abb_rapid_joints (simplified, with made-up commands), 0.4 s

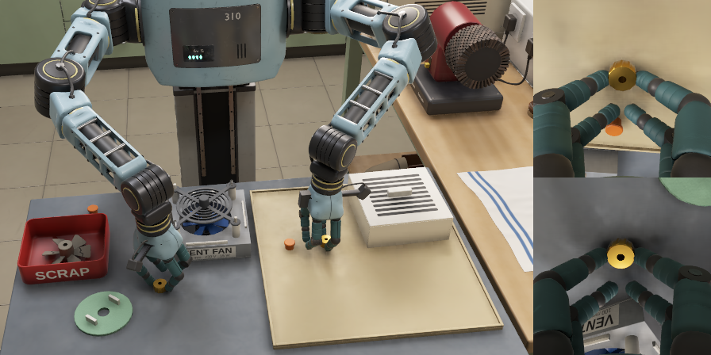R joints 89 22 -102 59 -80 80 -25, 577 -144 20, -7 4 -100, -47 -88 0, 20, tips 19 -19 131, 19 17 131, -19 11 128, -19 -12 128. L joints 104 34 -121 88 -73 64 53, 524 158 26, 1 -9 -100, 99 11 0, 20, tips 19 19 130, 19 -18 131, -19 -10 128, -19 10 128. Torso joints 683. Base. Camera 1542 -82 977, -79 11 -61, 13 99 0
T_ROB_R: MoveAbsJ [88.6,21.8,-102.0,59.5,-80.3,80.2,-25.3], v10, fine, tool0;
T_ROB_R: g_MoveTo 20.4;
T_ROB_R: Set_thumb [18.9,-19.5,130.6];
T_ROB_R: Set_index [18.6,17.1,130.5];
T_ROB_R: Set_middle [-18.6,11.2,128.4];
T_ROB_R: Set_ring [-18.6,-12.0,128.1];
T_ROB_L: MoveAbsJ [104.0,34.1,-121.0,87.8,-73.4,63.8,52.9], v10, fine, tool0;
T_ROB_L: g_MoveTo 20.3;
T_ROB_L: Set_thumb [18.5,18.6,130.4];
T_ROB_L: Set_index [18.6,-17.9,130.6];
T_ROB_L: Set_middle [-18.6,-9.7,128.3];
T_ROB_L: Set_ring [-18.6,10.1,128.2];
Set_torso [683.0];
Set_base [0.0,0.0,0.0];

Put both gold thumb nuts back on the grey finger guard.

T_ROB_R: MoveAbsJ [91.3,22.6,-101.0,60.8,-79.4,83.1,-24.7], v80, fine, tool0;
T_ROB_R: g_MoveTo 5.1;
T_ROB_R: Set_thumb [18.9,-12.6,128.9];
T_ROB_R: Set_index [18.6,7.1,127.0];
T_ROB_R: Set_middle [-18.6,8.6,127.4];
T_ROB_R: Set_ring [-18.6,-9.3,128.1];
T_ROB_L: MoveAbsJ [107.9,34.5,-121.0,88.7,-70.8,66.3,52.5], v80, fine, tool0;
T_ROB_L: g_MoveTo 5.5;
T_ROB_L: Set_thumb [18.5,13.6,128.9];
T_ROB_L: Set_index [18.6,-8.4,127.6];
T_ROB_L: Set_middle [-18.6,-7.9,127.7];
T_ROB_L: Set_ring [-18.6,9.1,127.8];
Set_base [-0.2,0.1,0.0];
